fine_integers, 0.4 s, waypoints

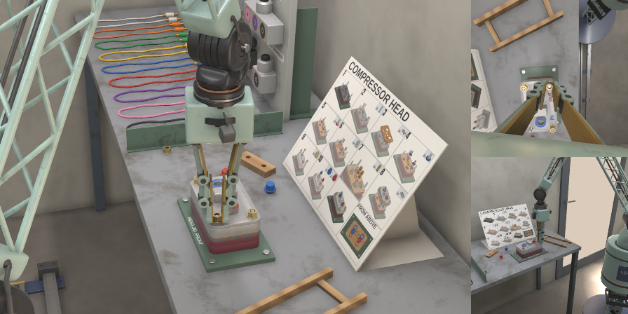R 74 -621 110, 0 0 -100, 80 61 0, 16. Base. Camera -591 392 930, 45 -74 -50, -84 -54 3
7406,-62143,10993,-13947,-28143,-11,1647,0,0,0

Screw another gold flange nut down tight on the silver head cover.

7391,-62157,11007,-8348,-30280,-11,3161,-7,2,0
